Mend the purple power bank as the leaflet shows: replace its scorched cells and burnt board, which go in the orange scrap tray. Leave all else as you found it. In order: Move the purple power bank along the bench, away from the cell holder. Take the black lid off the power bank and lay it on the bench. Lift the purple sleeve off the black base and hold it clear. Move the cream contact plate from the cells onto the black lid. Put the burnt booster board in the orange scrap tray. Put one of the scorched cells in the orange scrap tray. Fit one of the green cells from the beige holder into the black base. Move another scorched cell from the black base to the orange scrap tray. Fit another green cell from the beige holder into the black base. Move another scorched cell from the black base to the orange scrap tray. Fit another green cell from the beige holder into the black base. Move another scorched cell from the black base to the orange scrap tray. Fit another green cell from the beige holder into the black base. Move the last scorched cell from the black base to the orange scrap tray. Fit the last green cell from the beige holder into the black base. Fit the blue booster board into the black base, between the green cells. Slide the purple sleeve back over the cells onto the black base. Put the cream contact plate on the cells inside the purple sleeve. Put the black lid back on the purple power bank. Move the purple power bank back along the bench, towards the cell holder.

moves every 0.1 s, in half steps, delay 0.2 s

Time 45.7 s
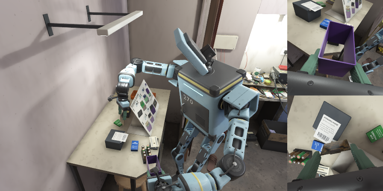C533 R458688481490598486447507585068e485630564 L513708385483550585598500519059e593666363

R490492603495484507500
R496494605495484507500e548508598
R504496604497484506500e556508595
R512496603497484506500
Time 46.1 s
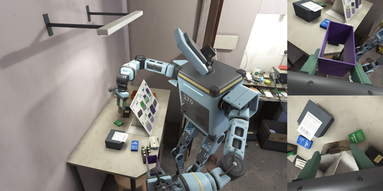C533 R456686504487597479437508577068e494632586 L513708385483550585598500519059e593666363

R516498603494486505500
R520500603496486504500
R520500603496486504500
R520500601496486504500
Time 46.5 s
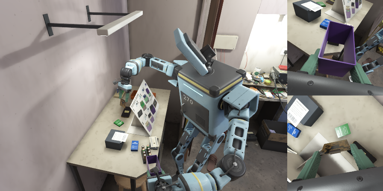C533 R459686528486596474428508569068e510636606 L513708385483550585598500519059e593666363

R520500601496486504500
R520498603497486506500
R520498603497486506500e585526542
R520500603497486506500
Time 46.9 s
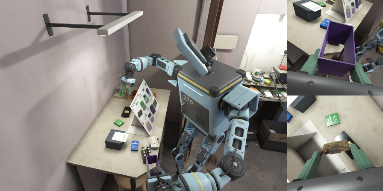C533 R464686550485594469420507560068e529641619 L513708385483550585598500519059e593666363

R522504602494486505500
R526510602496486504500
R532516597497484506500
R535524595497484506500e569526509
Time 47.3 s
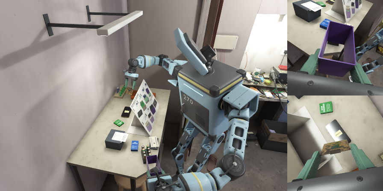C533 R469686573485592464414506551068e547646625 L513708385483550585598500519059e593666363

R539532589494484505500e567528505
R544542584494484505500e562524502
R548550578497484506500e564520500
R553558571497484506500e560524496
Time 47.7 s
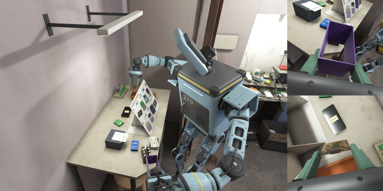C533 R478693592486590458408504539068e562651627 L513708385483550585598500519059e593666363

R554562563497484506500e552526493
R554564555496486504500
R547556544496488504500
R535542531498492504500
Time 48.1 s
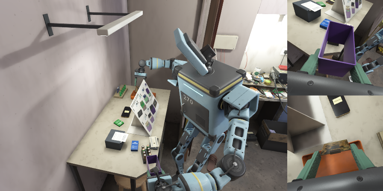C533 R490707607488587453404501528068e574657625 L513708385483550585598500519059e594667363

R518524516500496500500
R507508505500498500500
hold
hold
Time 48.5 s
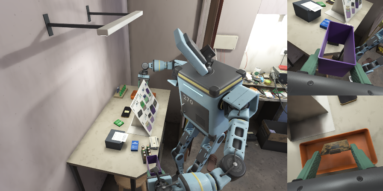C533 R495713611488587452403500524068e578658624 L513708385483550585598500519059e594666363

R502526504
R507554505500498500500
R506564503e497524494
R502560502500500500506e493524495
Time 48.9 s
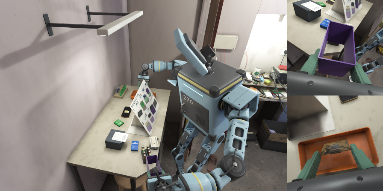C533 R496719611488587451403500523068e578660624 L513708385483550585598500519059e594666363

R501542506504500498500e494514497
R501524510510500497500e496500500
R503516514518500496500
R506516518524500496500
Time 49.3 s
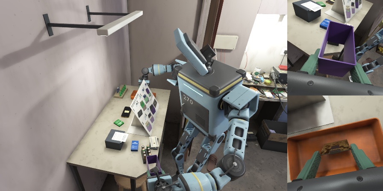C533 R496728613490588454403500523068e576663623 L513708385483550585598500519059e593666363

R506522520527500493500
R504526516529500493500
R503528514533500493500
R503528512535500492500
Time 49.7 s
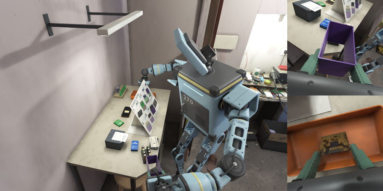C533 R497733617494596472403500523069e575659625 L513708385483550585598500519059e593666363

R501526508533500493500
R500520504529500493510
R500512502518500496500
hold
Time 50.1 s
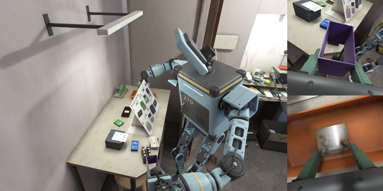C533 R498738619499600497403500523070e569654626 L513708385483550585598500519059e593666363

hold
hold
hold
R500474500e506500499
R500444500e514492501
